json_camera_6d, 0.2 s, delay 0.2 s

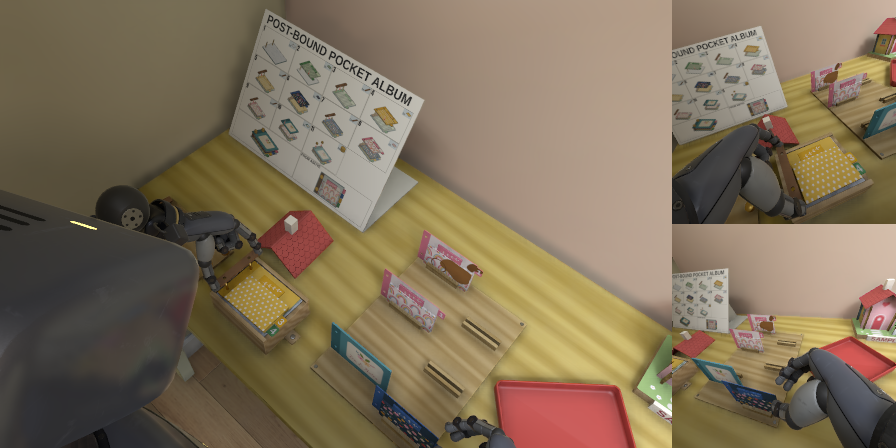R 155 301 761, -51 8 86, 67 -59 45, 20, tips 14 29 124, 23 64 125, 6 64 126, -10 41 66, -22 39 60. L -171 72 942, 28 77 58, -67 59 -45, 56, tips 15 1 125, 15 -96 125, 7 -45 62, -10 -43 56, -22 -42 51. Base. Camera 896, 2 -60 -80
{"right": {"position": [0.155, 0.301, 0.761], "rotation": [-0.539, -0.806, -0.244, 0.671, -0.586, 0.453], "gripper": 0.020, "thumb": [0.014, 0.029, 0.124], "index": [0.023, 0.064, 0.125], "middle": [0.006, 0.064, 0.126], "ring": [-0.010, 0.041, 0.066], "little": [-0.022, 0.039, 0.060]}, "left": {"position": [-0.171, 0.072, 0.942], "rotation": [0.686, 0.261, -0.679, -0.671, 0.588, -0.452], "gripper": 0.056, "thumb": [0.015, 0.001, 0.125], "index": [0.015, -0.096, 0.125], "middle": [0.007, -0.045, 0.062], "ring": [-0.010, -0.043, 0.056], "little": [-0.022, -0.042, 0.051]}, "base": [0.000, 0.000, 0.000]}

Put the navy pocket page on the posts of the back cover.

{"right": {"position": [0.148, 0.302, 0.772], "rotation": [-0.535, -0.809, -0.242, 0.676, -0.582, 0.451], "gripper": 0.020, "thumb": [0.015, 0.029, 0.124], "index": [0.023, 0.065, 0.125], "middle": [0.006, 0.064, 0.126], "ring": [-0.010, 0.041, 0.066], "little": [-0.021, 0.039, 0.059]}, "left": {"position": [-0.171, 0.075, 0.945], "rotation": [0.695, 0.261, -0.670, -0.664, 0.591, -0.458], "gripper": 0.041, "thumb": [0.016, -0.016, 0.126], "index": [0.016, -0.080, 0.127], "middle": [0.007, -0.045, 0.062], "ring": [-0.010, -0.043, 0.056], "little": [-0.021, -0.042, 0.051]}, "base": [0.000, 0.000, 0.000]}
